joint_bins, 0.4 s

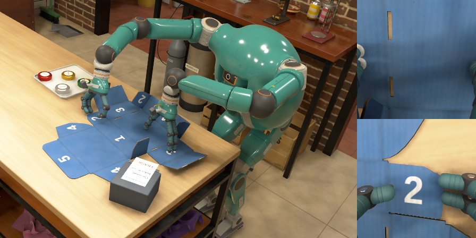R joints 112 54 -76 64 -86 65 -59, 724 -163 812, 30 24 -92, 10 -97 -22, 48, tips 0 -32 130, 12 31 130, -12 35 131. L joints 117 48 -76 89 -96 86 -22, 592 70 818, 17 1 -98, 1 -100 -1, 126, tips 0 75 146, 12 -74 146, -12 -75 146. Torso joints 332. Base. Camera 1459 980 1716, -61 -58 -54, -75 64 15

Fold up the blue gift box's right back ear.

129 129 128 128 128 130 128 93 128 128 128 128 128 128 128 126 128 128 128 128 128 128 128 128 239 128 128 128 128 128 128 128 128 128 128 128 128 128
